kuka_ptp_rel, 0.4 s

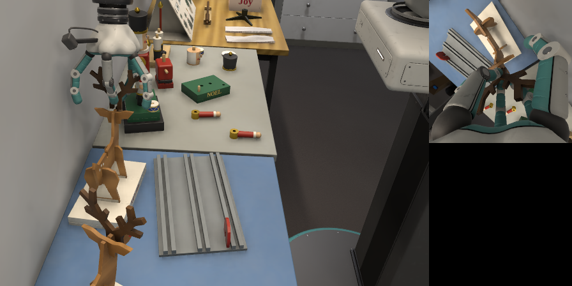R joints -10 52 76 20 53 89, 693 180 196, -3 27 -96, -3 -96 -27, 5, tips 0 -6 145, 70 -23 147, 7 10 144, -7 10 144, -70 -23 147. Torso joints 799. Base. Camera 454 952 637, 3 -82 -57, -100 -8 6

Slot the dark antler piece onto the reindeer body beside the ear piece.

PTP_REL {A1 -0.20, A2 1.35, A3 -0.42, A4 0.24, A5 -0.91, A6 -0.20}
GRIP(0.0)
